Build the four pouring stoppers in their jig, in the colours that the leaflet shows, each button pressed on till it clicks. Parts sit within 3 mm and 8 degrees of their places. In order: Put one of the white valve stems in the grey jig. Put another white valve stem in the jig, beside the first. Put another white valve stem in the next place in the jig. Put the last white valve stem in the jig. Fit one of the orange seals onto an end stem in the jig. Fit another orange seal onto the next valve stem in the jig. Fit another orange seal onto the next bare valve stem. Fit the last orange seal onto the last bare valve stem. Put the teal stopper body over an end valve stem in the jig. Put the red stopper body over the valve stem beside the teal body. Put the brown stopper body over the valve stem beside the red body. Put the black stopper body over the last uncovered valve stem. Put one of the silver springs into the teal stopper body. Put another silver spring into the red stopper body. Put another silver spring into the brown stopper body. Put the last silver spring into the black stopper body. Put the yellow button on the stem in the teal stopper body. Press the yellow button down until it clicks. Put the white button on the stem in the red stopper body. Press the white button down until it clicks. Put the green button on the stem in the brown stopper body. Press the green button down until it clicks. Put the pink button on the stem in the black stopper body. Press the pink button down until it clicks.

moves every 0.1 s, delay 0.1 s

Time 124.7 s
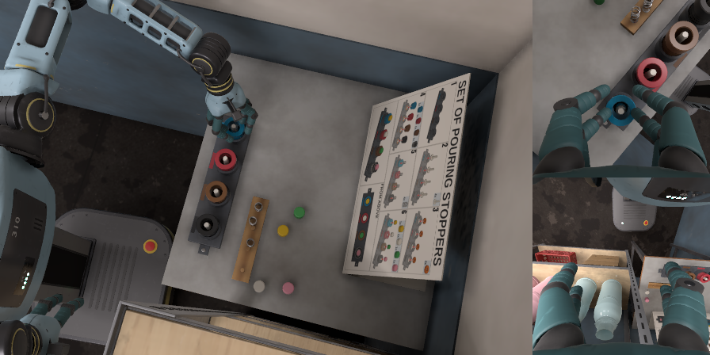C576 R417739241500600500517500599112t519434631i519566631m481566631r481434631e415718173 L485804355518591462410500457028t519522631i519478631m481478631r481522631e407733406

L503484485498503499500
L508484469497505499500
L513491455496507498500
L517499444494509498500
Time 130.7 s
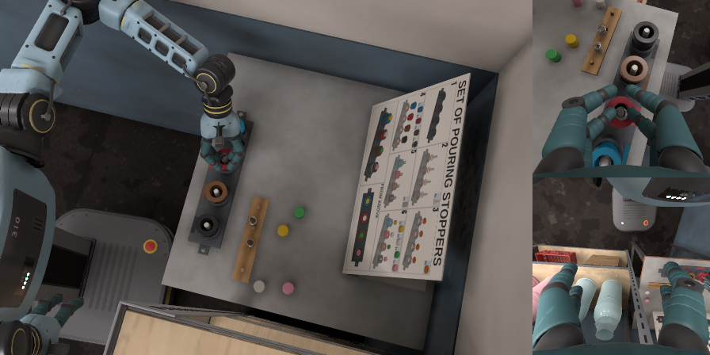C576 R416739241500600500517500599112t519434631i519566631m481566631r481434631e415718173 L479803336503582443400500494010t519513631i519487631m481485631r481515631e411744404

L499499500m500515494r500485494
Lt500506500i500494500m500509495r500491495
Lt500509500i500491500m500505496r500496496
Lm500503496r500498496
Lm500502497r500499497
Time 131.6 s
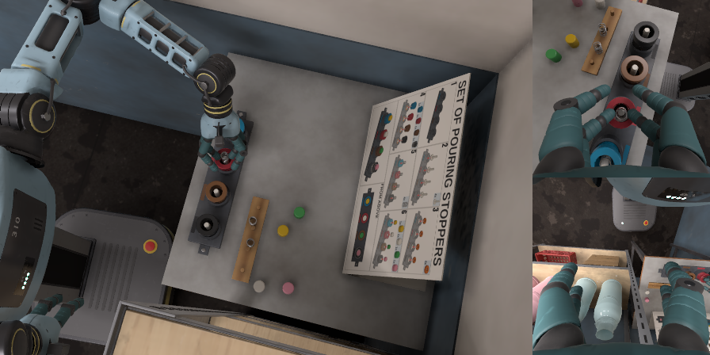C576 R417739241500600500517500599112t519434631i519566631m481566631r481434631e415718173 L479803336503582443400500494028t519522631i519478631m481483629r481517628e411744404

Lm500497501r500503501
Lm500496502r500504502
Lm500496502r500504502
hold
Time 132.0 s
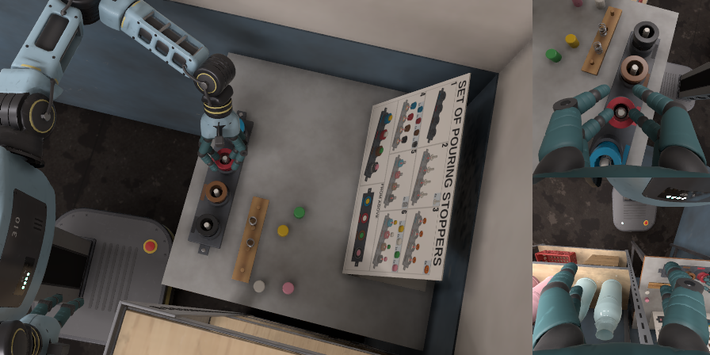C576 R417739241500600500517500599112t519434631i519566631m481566631r481434631e415718173 L479803336503582443400500494029t519522631i519477631m481480630r481520630e411744404

Lm500498501r500502501
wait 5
L502490492501501500500
L506483484503502500500
L513483467505504500500
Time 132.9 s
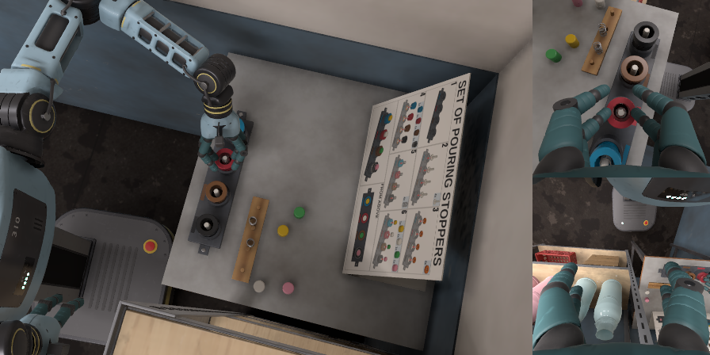C576 R416739241500600500517500599112t519434631i519566631m481566631r481434631e415718173 L479802335503582443400500495029t519522631i519477631m481478631r481522631e413746403

L520491453506505500500e542550470
L525499442507505500500
L527505438508505499500
L525511439508505499500
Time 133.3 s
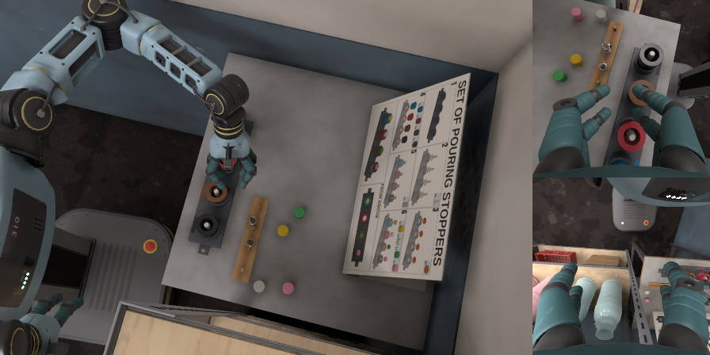C576 R416739241500600500517500599112t519434631i519566631m481566631r481434631e415718173 L485799322500585448400499500029t519522631i519477631m481478631r481522631e423759395

L522516444507505499500
L516519458506504499500
L509520474504503499500
L503517488
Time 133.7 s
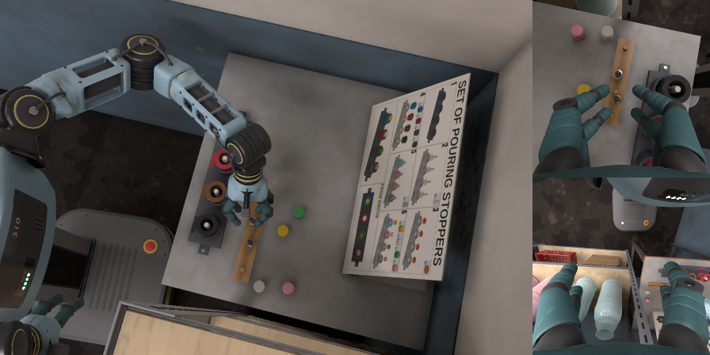C576 R417739241500600500517500599112t519434631i519566631m481566631r481434631e415717173 L493805302496590456400499506029t519522631i519477631m481478631r481522631e440769376

L500513496
hold
L499503501500500499500
L499500500
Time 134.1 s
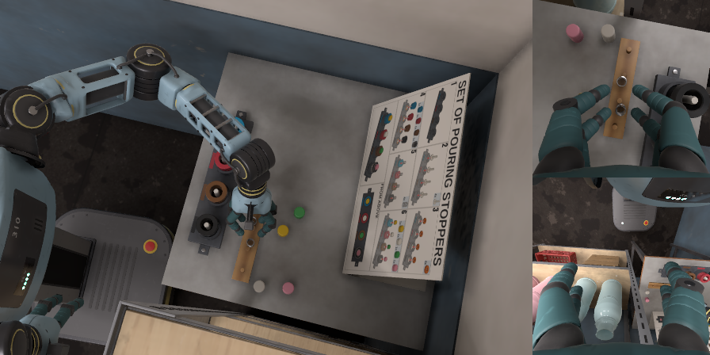C576 R416739241500600500517500599112t519434631i519566631m481566631r481434631e415717173 L494809300496590457400499507029t519522631i519477631m481478631r481522631e440770375

hold
L499499500
hold
hold
L499500501
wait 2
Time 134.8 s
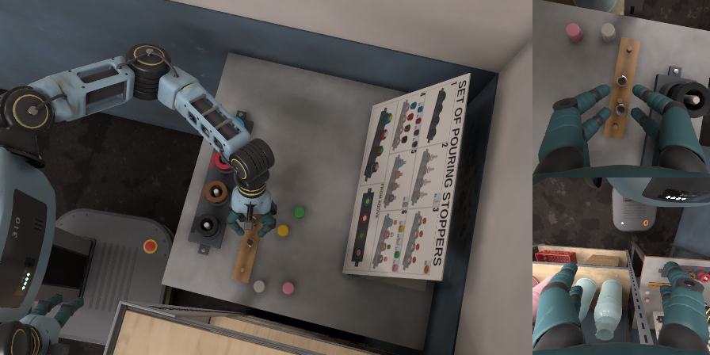C576 R416739241500600500517500599112t519434631i519566631m481566631r481434631e415717173 L494810300497590457400500507029t519522631i519477631m481478631r481522631e440770375

hold
L499506501
L499512501
L499515500
L499512500
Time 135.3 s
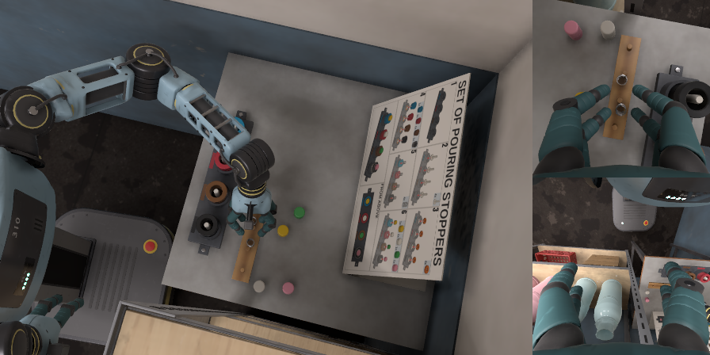C576 R416739241500600500517500599112t519434631i519566631m481566631r481434631e415717173 L494812301497590457400500507029t519522631i519477631m481478631r481522631e439771375

L499508500
hold
hold
hold
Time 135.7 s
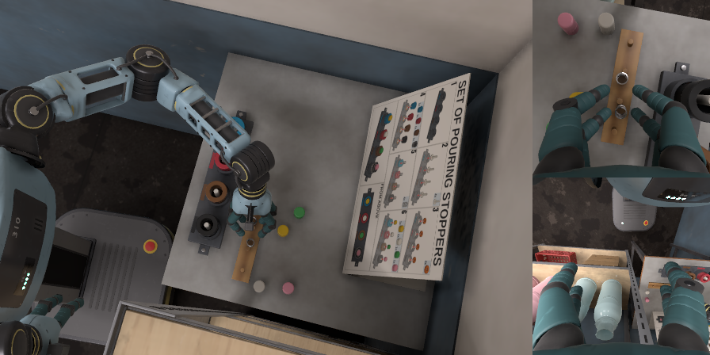C576 R416739241500600500517500599112t519434631i519566631m481566631r481434631e415717173 L494815301497590457400500507029t519522631i519477631m481478631r481522631e439771375

Lt500494500i500505500m500505500r500495500
L500500500
Lt500494500i500505500m500505500r500495500
Lt500495500i500505500m500505500r500495500
Li500505500m500505500r500495500
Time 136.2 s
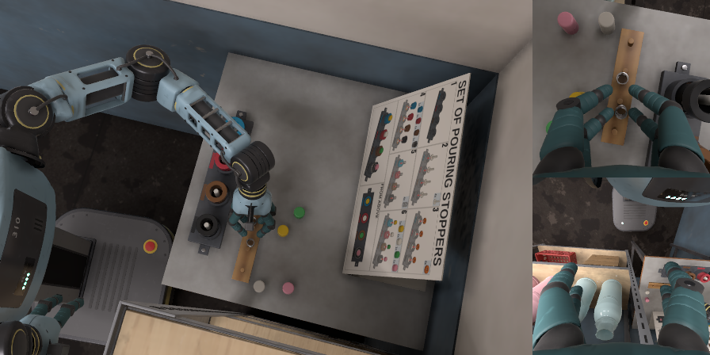C576 R416739241500600500517500599112t519434631i519566631m481566631r481434631e415717173 L494815301497590457400500507018t519516631i519482631m481483631r481517631e439771375

L498498500t500496498i500505498m500505498r500495498
L498490500m500505498r500495498
L496481502t500501500i500501500m500503499r500496499
L487473509t500501501m500504500r500496500
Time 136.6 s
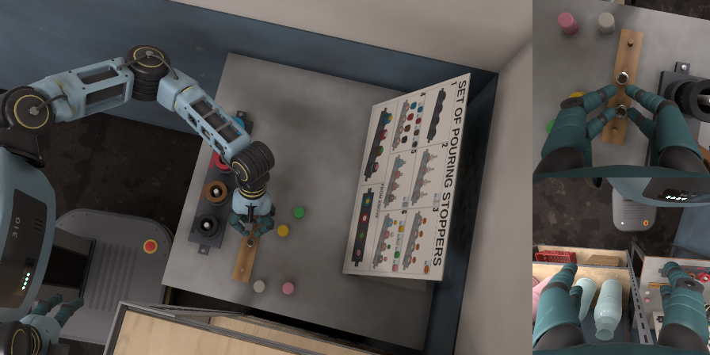C576 R416739241500600500517500599112t519434631i519566631m481566631r481434631e415717173 L494814300497590457400500507008t519512630i519487630m481484631r481516631e439771375

L476468517
L467466523m500505499r500495499
L461467528m500506499r500494499
L460471529
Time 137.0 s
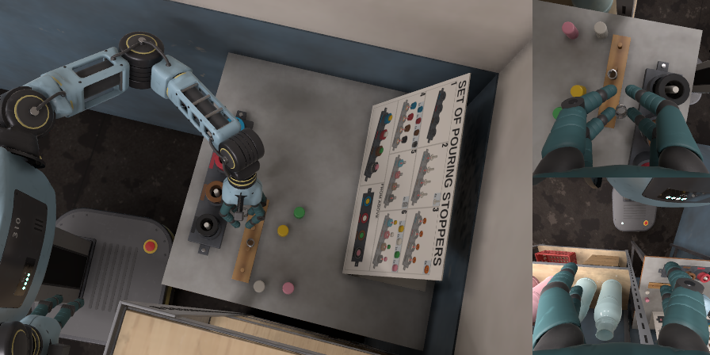C576 R416739241500600500517500599112t519434631i519566631m481566631r481434631e415718173 L486803306498590457400501507010t519513631i519487631m481484632r481516632e433765385

L461479527m500507498r500493498
L471492520
L481503513
L490508506m500508497r500492497
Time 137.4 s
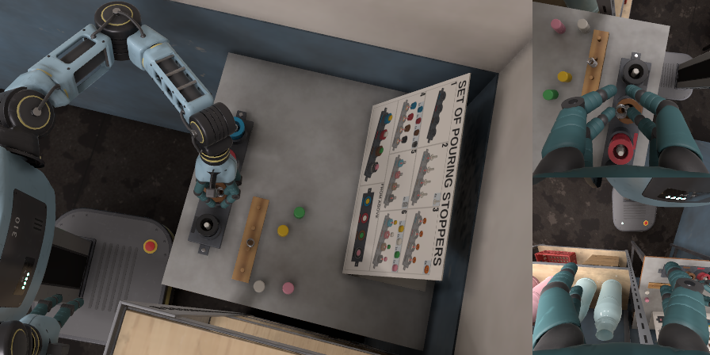C576 R416739241500600500517500599112t519434631i519566631m481566631r481434631e415718173 L475797315498590457400501507010t519513631i519487631m481485632r481516632e425758395

L496507502
L498504500m500509497r500491497
Lr500491496
Lm500509496
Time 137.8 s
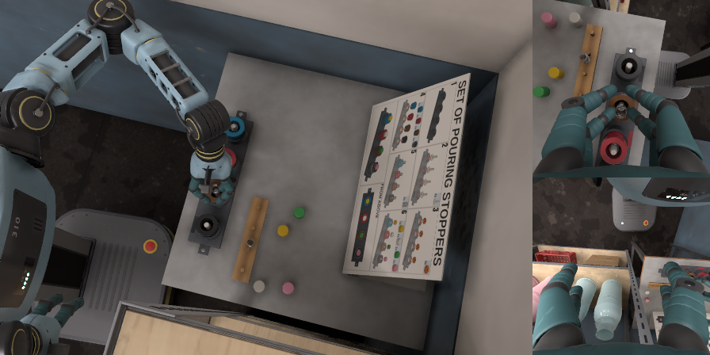C576 R417739241500600500517500599112t519434631i519566631m481566631r481434631e415718173 L473799316497590457400500507010t519513631i519487631m481485632r481515632e424758396

Lm500510496r500490496
hold
Lm500510496r500489496
L499500500m500511496
L499505500
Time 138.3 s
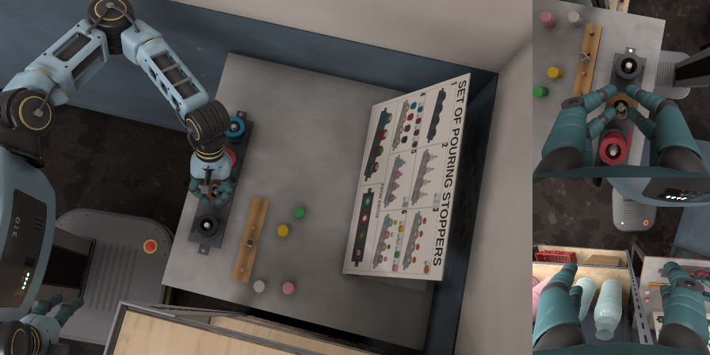C576 R417739241500600500517500599112t519434631i519566631m481566631r481434631e415718173 L473799316497590457400500507010t519513631i519487631m481485632r481515632e424758396

L499509501r500488495
L499512501
L499511500m500512495r500487495
L499508500
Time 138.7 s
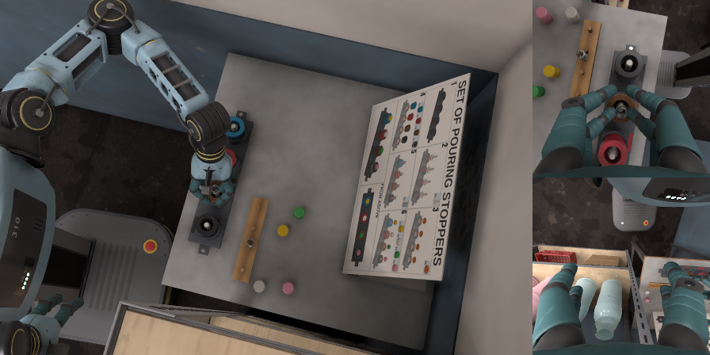C576 R416739241500600500517500599112t519434631i519566631m481566631r481434631e415718173 L473803317497590457400500507010t519513631i519487631m481485632r481515631e423759396

Lm500513495
Lr500487495
Lr500486495
Lm500514495
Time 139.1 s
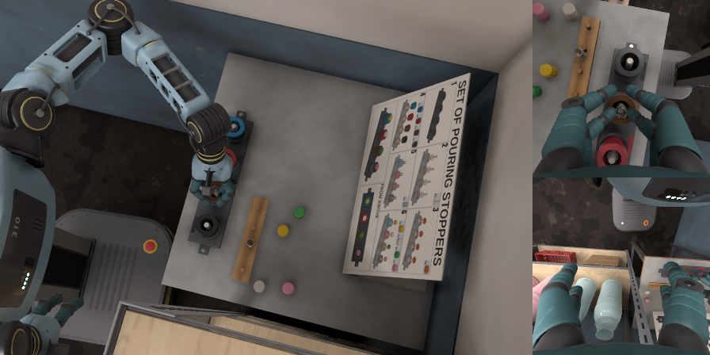C576 R416739241500600500517500599112t519434631i519566631m481566631r481434631e415718173 L473804317497590457400500507010t519513631i519487631m481485632r481515631e423759396

Lt500507500i500494500m500508495r500492495
Lt500510500i500491500m500503496r500497496
Lm500502496r500498496
Lm500501497r500499497
Lm500500498r500500498
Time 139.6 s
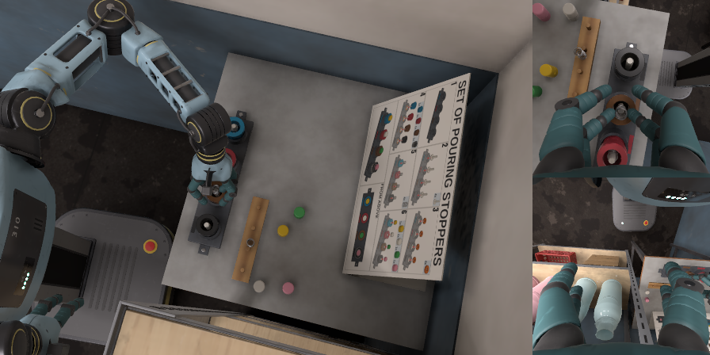C576 R416739241500600500517500599112t519434631i519566631m481566631r481434631e415718173 L473804317497590457400500507028t519522631i519479631m481484629r481516629e423759396

Lm500499499r500501499
Lm500498500r500502500
Lm500497501r500503501
Lm500496502r500504502
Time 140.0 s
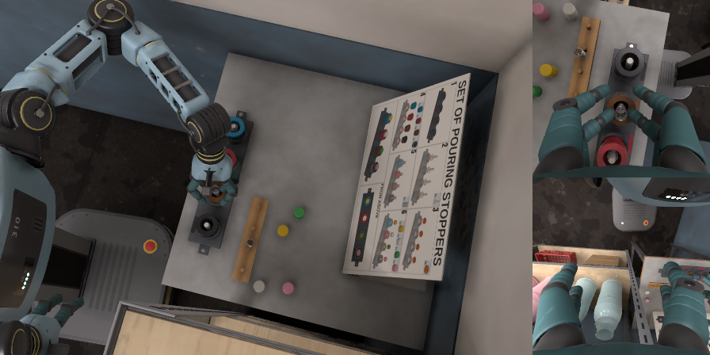C576 R416739241500600500517500599112t519434631i519566631m481566631r481434631e415718173 L473804317497590457400500507029t519523631i519478631m481482628r481518628e423759396

Lm500496503r500504503
hold
Lm500498501r500502501
L499498499
L502491495
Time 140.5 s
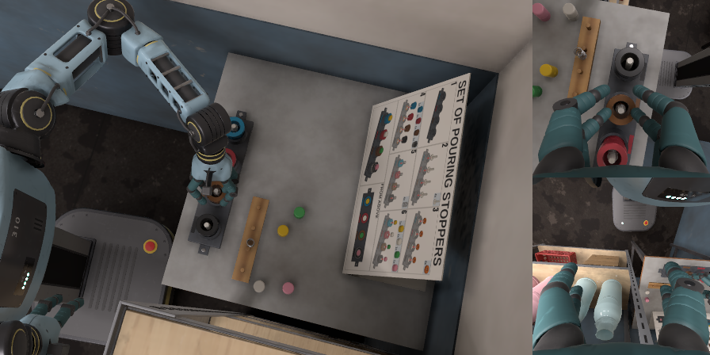C576 R416739241500600500517500599112t519434631i519566631m481566631r481434631e415718173 L473804317497590457400500507029t519523631i519478631m481478631r481522631e423759396

L507485488
L516487475
L525494462
L531504453
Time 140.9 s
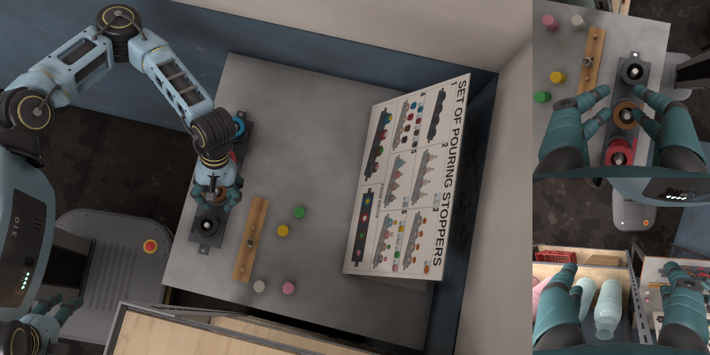C576 R416739241500600500517500599112t519434631i519566631m481566631r481434631e415718173 L478800310497590457400500507029t519523631i519478631m481478631r481522631e430763389

L533510450
L531514452
L527515457
L520515468
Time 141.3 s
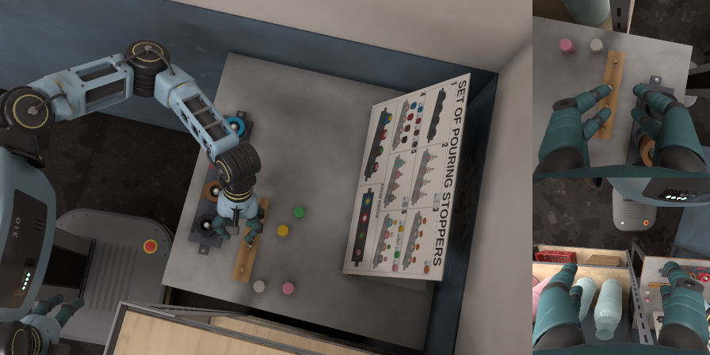C576 R417739241500600500517500599112t519434631i519566631m481566631r481434631e415717173 L489804293496590458400499508029t519523631i519478631m481478631r481522631e442769373

L513514479
L506512490
L502509496
hold
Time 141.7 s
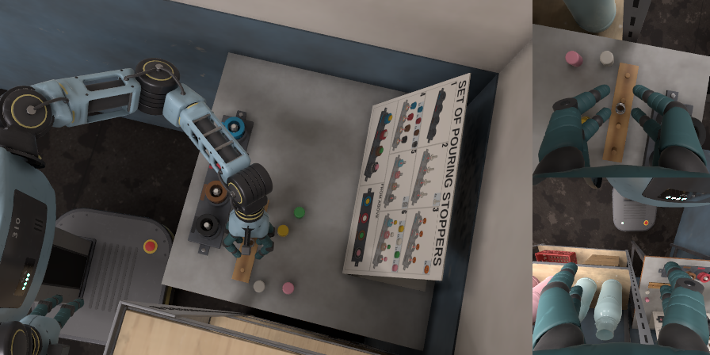C576 R416739241500600500517500599112t519434631i519566631m481566631r481434631e415717173 L493809287496591458400499508029t519523631i519478631m481478631r481522631e444771367

hold
hold
hold
L499506501
L499513500
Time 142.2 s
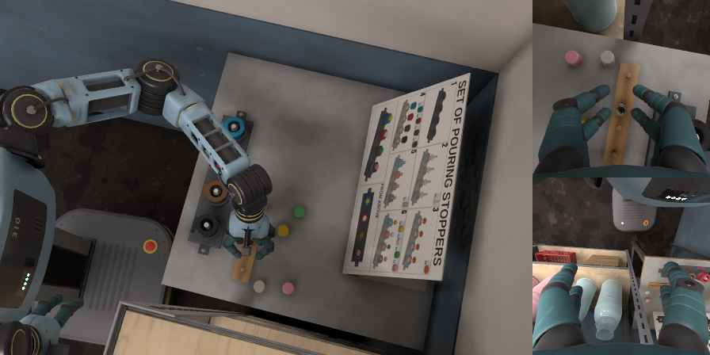C576 R416739241500600500517500599112t519434631i519566631m481566631r481434631e415717173 L493810287497590457400500507029t519523631i519478631m481478631r481522631e444771367

L499516500
L499513500
L499508500
hold
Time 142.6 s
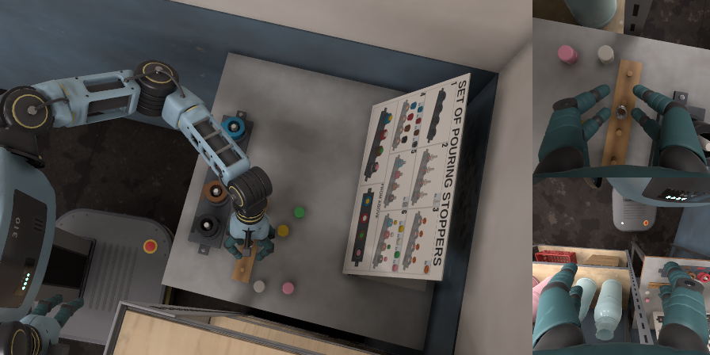C576 R417739241500600500517500599112t519434631i519566631m481566631r481434631e415717173 L493815287497590458400500507029t519523631i519478631m481478631r481522631e443773367

hold
hold
Lt500495500i500505500m500505500r500495500
L499500500
Lt500495500
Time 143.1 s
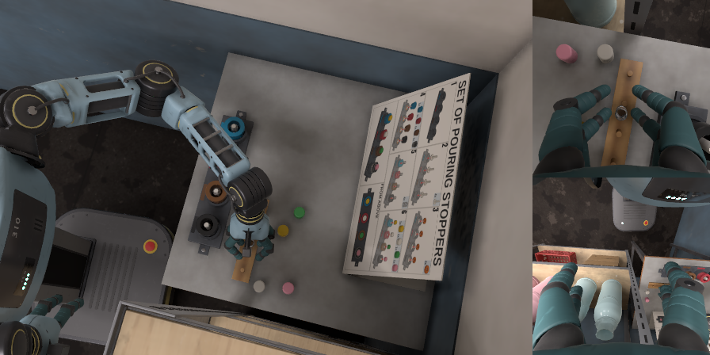C576 R416739241500600500517500599112t519434631i519566631m481566631r481434631e415717173 L493815287497590458400500507025t519520631i519480631m481480631r481520631e443773367

Lt500495500i500505500m500505500r500495500
Lt500495500i500505500m500504500r500496500
L499498500t500499500i500501500m500501500r500499500
L499490501t500498499i500503499m500504499r500496499
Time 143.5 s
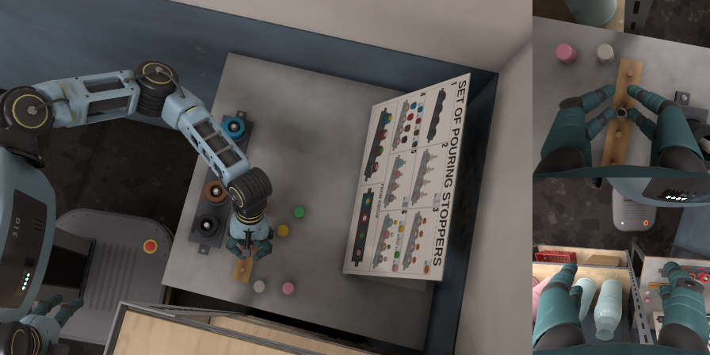C576 R416739241500600500517500599112t519434631i519566631m481566631r481434631e415717173 L493815287497590457400500507013t519514631i519485631m481484631r481516631e443773367

L496481502t500499499m500504498r500496498
L485473506t500497499i500504499m500506498r500494498
L472468510
L461466513
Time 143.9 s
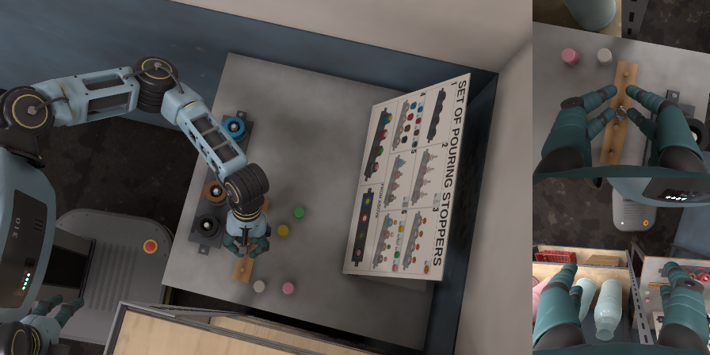C576 R417739241500600500517500599112t519434631i519566631m481566631r481434631e415717173 L489807289497590457400501507008t519512630i519488630m481484631r481516631e442771371

L455467516e485493526
L453472517
L455480516
L466492512
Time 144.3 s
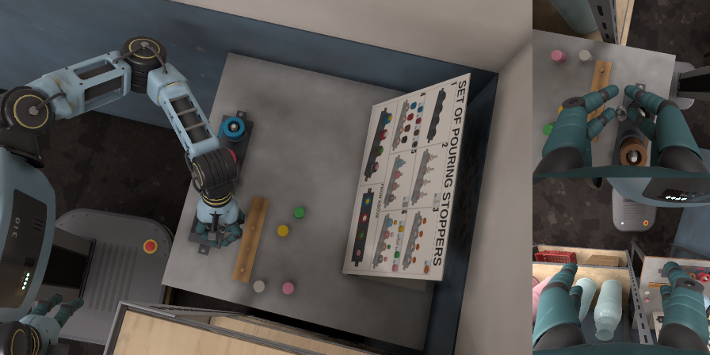C576 R416739241500600500517500599112t519434631i519566631m481566631r481434631e415718173 L474797295498590457400501507006t519512630i519489630m481484631r481516631e436768381

L478503507
L489508503
L495508501
hold
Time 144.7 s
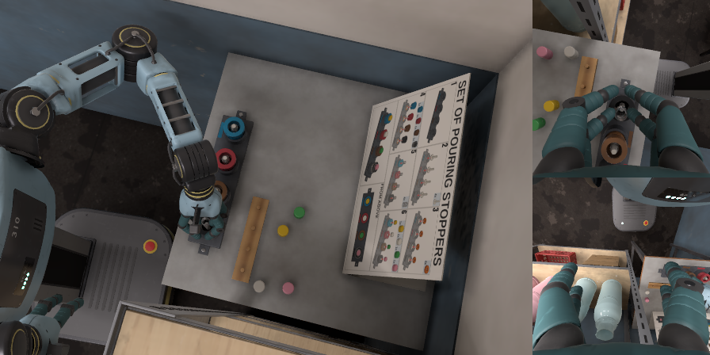C576 R417739241500600500517500599112t519434631i519566631m481566631r481434631e415718173 L469799297497590457400500507006t519512630i519489630m481484631r481516631e433767384

hold
hold
hold
L499505500
L498510500
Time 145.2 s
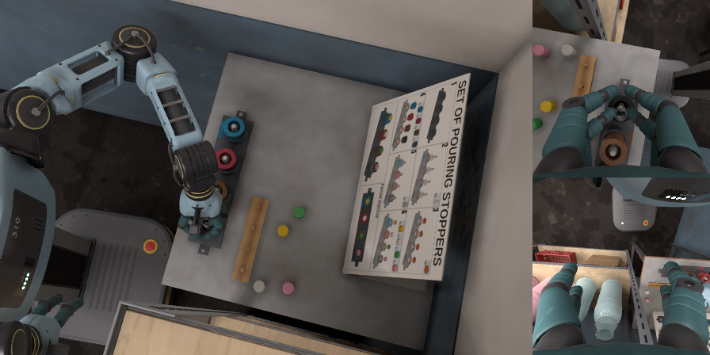C576 R416739241500600500517500599112t519434631i519566631m481566631r481434631e415718173 L468799297497590457400500507006t519512630i519489630m481484631r481516631e433768384

L498512500
L498511500
L499507500
hold
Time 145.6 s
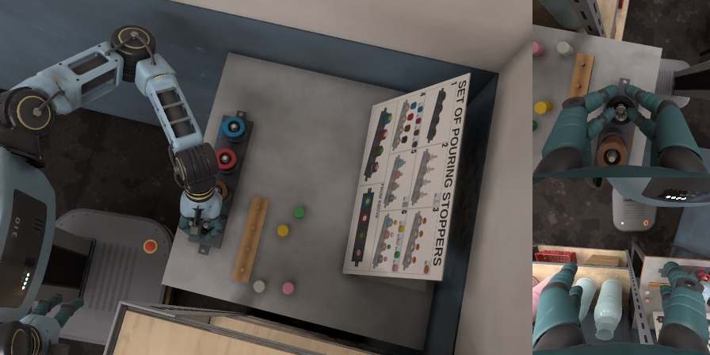C576 R416739241500600500517500599112t519434631i519566631m481566631r481434631e415718173 L468803297497590457400500507006t519512630i519489630m481484631r481516631e432769385

hold
hold
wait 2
Lt500503500i500498500m500502499r500498499
Lt500507501i500492501m500497500r500503500
